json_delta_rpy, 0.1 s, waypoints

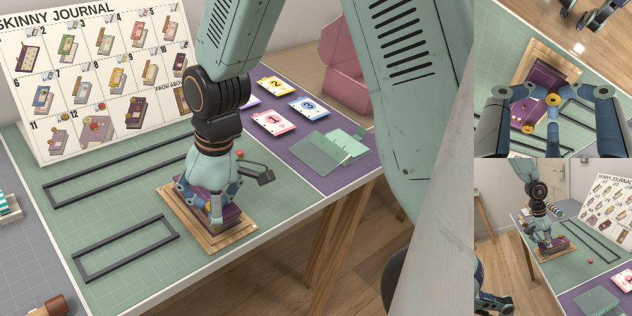R 360 -10 47, 0 0 -100, -6 100 0, 19, tips 0 -18 132, 16 8 132, -15 8 132. Base. Camera -40 278 582, 59 -50 -64, -59 -80 7

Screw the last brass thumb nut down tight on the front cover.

{"arm": {"position": {"x": -0.2, "y": 0.4, "z": 0.8}, "rotation": {"roll": -0.1, "pitch": 0.0, "yaw": -42.7}, "grip": 0.03, "thumb": {"thumb_x": 0.0, "thumb_y": 1.7, "thumb_z": -1.3}, "index": {"index_x": -4.7, "index_y": -1.2, "index_z": -2.7}, "middle": {"middle_x": 5.0, "middle_y": -3.5, "middle_z": -2.8}}, "base": {"forward": 0.6, "left": 0.6, "turn_left": 0.0}}
